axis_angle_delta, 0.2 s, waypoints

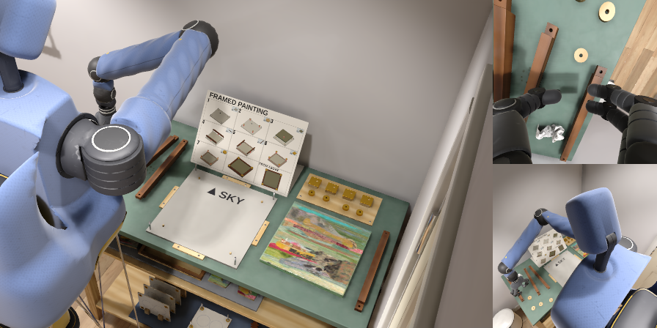R 609 213 95, 0 -1 -100, -23 97 -1, 40, tips 0 -33 160, 15 29 160, -15 29 159. Base. Camera -647 -852 1571, 66 27 -70, 42 -91 5

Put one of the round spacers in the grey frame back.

position: -2.8 0.3 -1.0; rotation: 0.01 0.00 1.00 10.8; gripper: 4.0; thumb: 0.0 0.0 -0.1; index: 0.0 0.1 0.0; middle: 0.0 0.0 0.0
base: 0.0 0.0 0.0
